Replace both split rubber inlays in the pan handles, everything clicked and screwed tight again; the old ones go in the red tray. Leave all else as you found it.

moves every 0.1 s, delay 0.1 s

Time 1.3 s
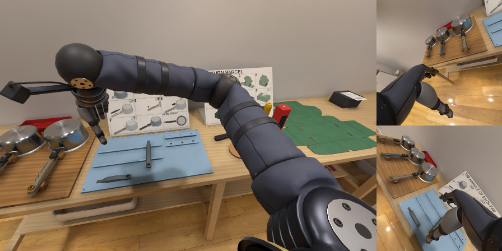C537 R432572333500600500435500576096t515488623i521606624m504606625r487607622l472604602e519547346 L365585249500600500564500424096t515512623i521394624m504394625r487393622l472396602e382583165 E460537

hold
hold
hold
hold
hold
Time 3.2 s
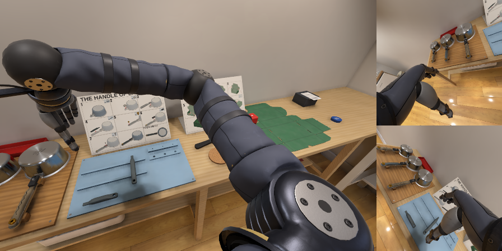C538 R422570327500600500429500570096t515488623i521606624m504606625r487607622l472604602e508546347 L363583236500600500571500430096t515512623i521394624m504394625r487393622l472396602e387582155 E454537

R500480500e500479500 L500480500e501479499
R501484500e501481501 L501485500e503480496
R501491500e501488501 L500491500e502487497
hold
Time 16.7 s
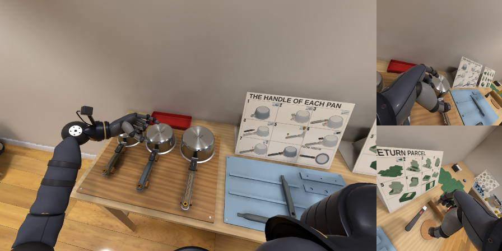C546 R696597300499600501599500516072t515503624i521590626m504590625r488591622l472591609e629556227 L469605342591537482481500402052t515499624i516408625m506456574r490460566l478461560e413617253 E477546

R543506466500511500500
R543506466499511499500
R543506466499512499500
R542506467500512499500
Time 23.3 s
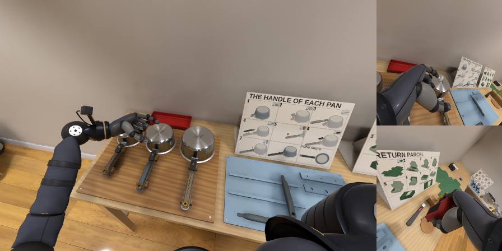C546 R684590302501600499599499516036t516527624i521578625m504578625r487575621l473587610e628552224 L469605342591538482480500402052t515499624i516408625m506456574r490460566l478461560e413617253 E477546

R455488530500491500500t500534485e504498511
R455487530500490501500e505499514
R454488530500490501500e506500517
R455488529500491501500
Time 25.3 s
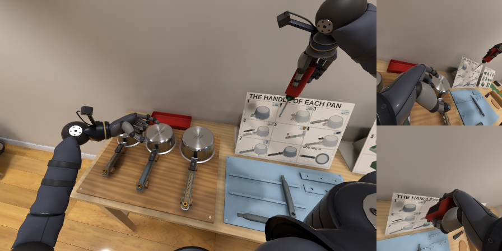C546 R587568363500600499565501576036t514527624i521578625m504578625r487575621l473587610e623554294 L469605342591538482481500402052t515499624i516408625m506456574r490460566l478461560e413617253 E477546

R451515491500490500500
R454520483500491500500
R456524479500492500500
R457525477500492500500e491504511 Le499500500
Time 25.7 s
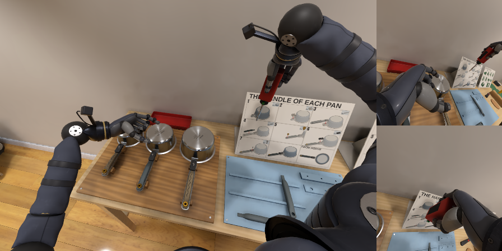C546 R566574361501600499554500584036t514527624i521578625m504578625r487575621l473587610e617557304 L469605342591537482481500402052t515499624i516408625m506456574r490460566l478461560e413617253 E477546

R458525477500491501500
R458524477500491501500
R458525477499492500500 L501500499
R457525477499492500500e477505523 L508503498
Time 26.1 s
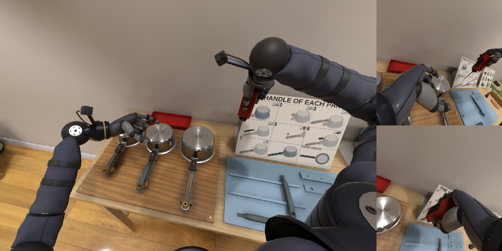C546 R548585352500600500543500591036t514527624i521578625m504578625r487575621l473587610e612559310 L469605342591537482481500402052t515499624i516408625m506456574r490460566l478461560e412617253 E477546

R457525477500492500500e475498523 L518507496e503503497
R458524477500492500500e472494524 L529512494e502505496
R458524477500492500500e467493525 L536516492e506508495
R458523478500492500500e464489524 L539516491e506506496
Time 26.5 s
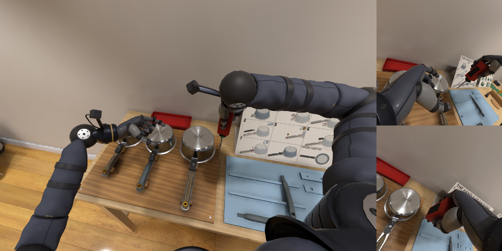C546 R530597342501600500532500595036t514527624i521578625m504578625r487575621l473587610e601560320 L476608341591538482480500402052t515499624i516408625m506456574r490460566l478461560e413619252 E477546

R461523479499492501500e462486522 L537515492e504504497
R469518483499494500500e468487517 L528512494e500501499
R479511488500496500500e475490511 L520508495e497498501
R489505493e487493505 L510504497e496497501
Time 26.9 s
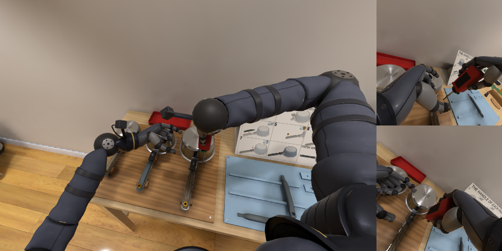C546 R514606333501600499521501598036t514527624i521578625m504578625r487575621l473587610e586555330 L491614338591537482480500402052t515499624i516408625m506456574r490460566l478461560e415620251 E477546

R497501497500499500500
Rt503534486
hold
hold
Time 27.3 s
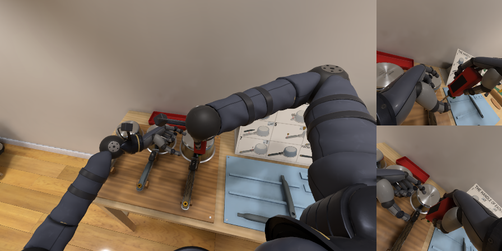C546 R511608332501600499519500598036t514527624i521578625m504578625r487575621l473587610e582553331 L494616337591537482480500402052t515499624i516408625m506456574r490460566l478461560e414620251 E477546

hold
hold
L511504497
L522509494
L530512491500499500500
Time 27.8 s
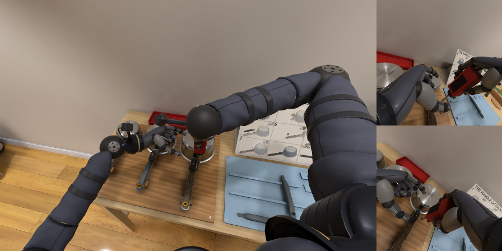C546 R511608332501600499519500598036t515527624i521578625m504578625r487575621l473587610e582554331 L495616337591537482480500402052t515499624i516408625m506456574r490460566l478461560e415620251 E477546

L532514490
L528511491
L521509492
L511505490
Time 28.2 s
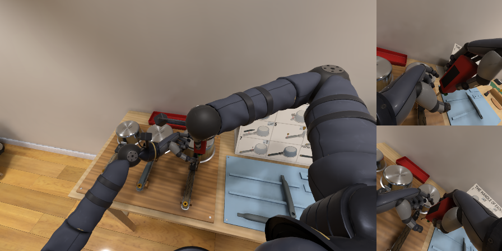C546 R511608332501600499519500598036t515527624i521578625m504578625r487575621l473587610e582554331 L507622333591537482481500402052t515499624i516408625m506456574r490460566l478461560e421624250 E477546

L502502488
L497500488
L497499489
L500500500i500506501
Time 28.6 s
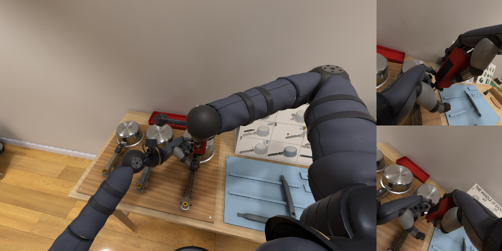C546 R511608332501600499519501598036t515527624i521578625m504578625r487575621l473587610e582554331 L510623329591537483482500402054t515499624i515403624m506456574r490460566l478461560e422625247 E477546

L501500512
L494496516i499504501
L485492514i499500500
L473488510
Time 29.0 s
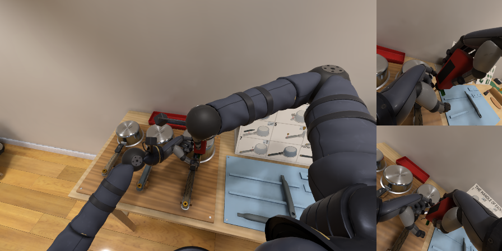C546 R511608332501600499519501598036t515527624i521578625m504578625r487575621l473587610e582554331 L509622332591537482481500402051t515499624i515409625m506456574r490460566l478461560e422624249 E477546

L467486507
L470487506
L479491504
L489495502
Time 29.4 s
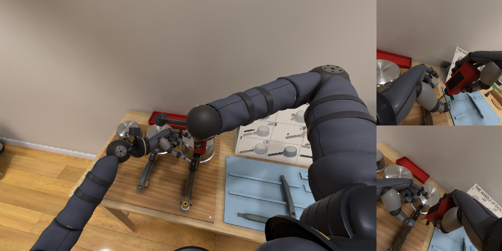C546 R511608332501600499519500598036t515527624i521578625m504578625r487575621l473587610e582554331 L497617336591537483481500402052t515499624i515408625m506456574r490460566l478461560e416621250 E477546

hold
hold
hold
R493500504500500501500
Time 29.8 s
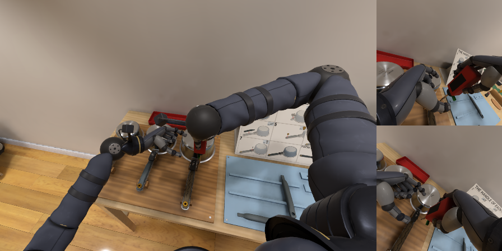C546 R511608332501600499519500598036t515527624i521578625m504578625r487575621l473587610e582554331 L494616336591537483481500402052t515499624i515408625m506456574r490460566l478461560e414620250 E477546

R488502508500501501500
R487505509
R490506506
R495503503501500501500
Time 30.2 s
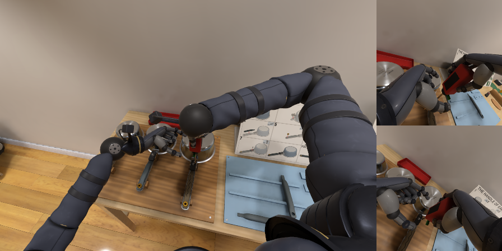C546 R506610335500600499520501598036t515527624i521578625m504578625r487575621l473587610e579554332 L495616336591537483481500402052t515499624i515408625m506456574r490460566l478461560e415620250 E477546

hold
hold
hold
hold
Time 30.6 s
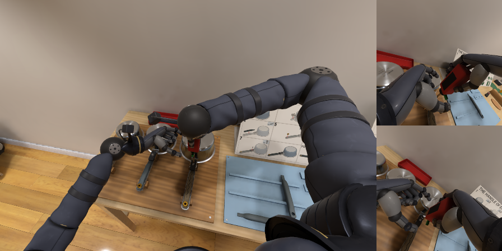C546 R506611335499600500520500598036t515527624i521578625m504578625r487575621l473587610e578555333 L494616336591537483481500402052t515499624i515408625m506456574r490460566l478461560e414620250 E477546

R500502499
R500505499
R500507499
R500508500
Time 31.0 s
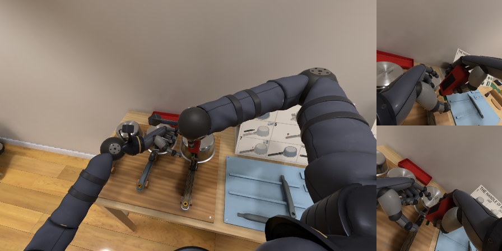C546 R506612335499600500520500598036t515527624i521578625m504578625r487575621l473587610e578556333 L494616336591537483481500402052t515499624i515408625m506456574r490460566l478461560e414620250 E477546

R500509499
R501509499
R501507500
R501506500
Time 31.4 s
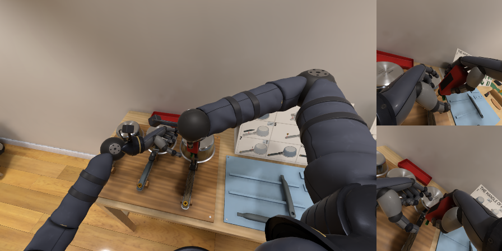C546 R506613336499600501521499598035t518527624i520578625m504577625r487573621l473587610e578557334 L494616336591537483481500402052t515499624i515408625m506456574r490460566l478461560e415620251 E477546

hold
Rt495534486i501477495m500491498r500500501
Rt491533486r500505502
Rt489533486m501493499
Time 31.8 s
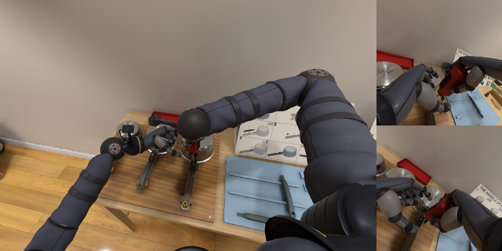C546 R506613336499600501521499598035t522528624i519579625m503576624r487571621l473587610e578557333 L494616336591537483481500402052t515499624i515408625m506456574r490460566l478461560e414620251 E477546

R500506500499499499500m501490498r501498500
Rt500532487i501478495m501488497r501493498
hold
hold
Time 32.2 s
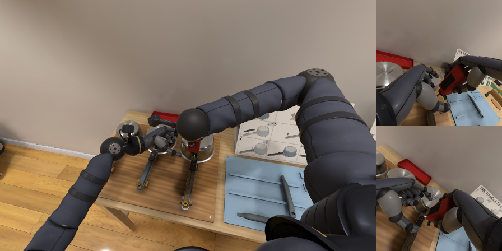C546 R505612336499600501521499598036t511527623i522577625m504579625r487576622l473587610e578557333 L494616336591537483481500402052t515499624i515408625m506456574r490460566l478461560e414620251 E477546

Rt505533487i499481496r501494499
hold
hold
R502506500
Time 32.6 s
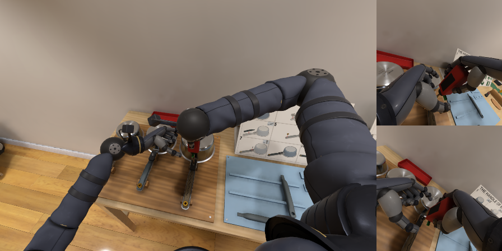C546 R505612336499600501521499598036t513527623i522577625m504578625r488576622l473587610e578557333 L494616336591537483481500402052t515499624i515408625m506456574r490460566l478461560e415620251 E477546

hold
R501505500
Rt505534487r500494499
hold
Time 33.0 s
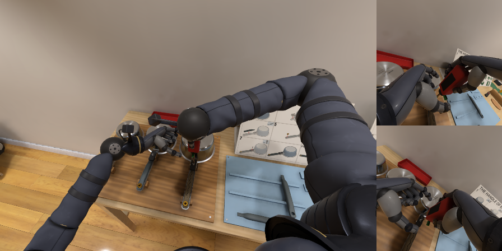C546 R506612336499600501520499598036t513527623i522577625m504578625r488576622l473587610e578556333 L494616336591537483481500402052t515499624i515408625m506456574r490460566l478461560e414620251 E477546

hold
R501505499
hold
R501505500
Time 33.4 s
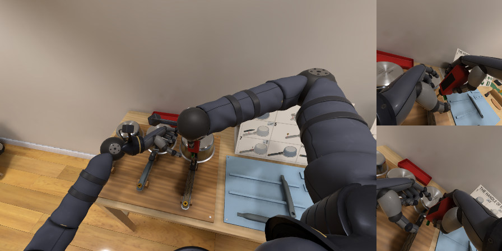C546 R506612336499600501520499598036t514527624i522577625m504578625r487575622l473587610e578556333 L494616336591537483481500402052t515499624i515408625m506456574r490460566l478461560e415620251 E477546

hold
hold
R501504500
hold
